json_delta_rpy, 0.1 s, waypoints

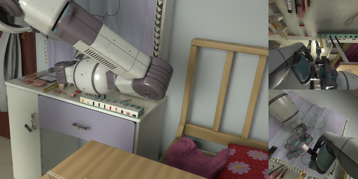R 628 -17 198, 84 13 -53, 53 4 85, 6, tips 25 38 134, 27 74 135, 9 56 80. L 588 33 207, -83 -55 -1, 17 -28 95, 5, tips 23 -39 133, 27 -74 135, 9 -55 79. Base. Camera -440 -879 551, 82 46 -33, 51 -86 8

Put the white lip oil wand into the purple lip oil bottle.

{"right": {"position": {"x": -0.3, "y": 0.3, "z": 0.0}, "grip": 0.00, "thumb": {"thumb_x": 0.9, "thumb_y": 4.7, "thumb_z": -1.9}, "index": {"index_x": 0.7, "index_y": -3.9, "index_z": -1.9}, "middle": {"middle_x": 0.0, "middle_y": -0.7, "middle_z": -0.5}}, "left": {"position": {"x": -1.8, "y": -0.5, "z": -1.1}, "rotation": {"roll": 0.1, "pitch": 0.0, "yaw": 0.0}, "grip": 0.00, "thumb": {"thumb_x": 3.1, "thumb_y": -8.0, "thumb_z": -3.0}, "index": {"index_x": 1.0, "index_y": 6.7, "index_z": -2.5}, "middle": {"middle_x": 0.0, "middle_y": 0.0, "middle_z": -0.1}}, "base": {"forward": 0.1, "left": -0.5, "turn_left": 0.0}}
